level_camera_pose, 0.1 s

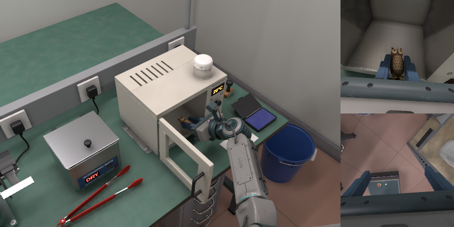R 904 672 748, 0 100 0, 100 0 -10, 110. L 70 829 763, -65 47 60, 69 3 72, 26. Camera 1652, 1 72 70, 100 -1 0
R726668437500600500600500490110 L518707441435547560569503572026

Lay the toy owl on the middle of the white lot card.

L533710438441548565575502567001
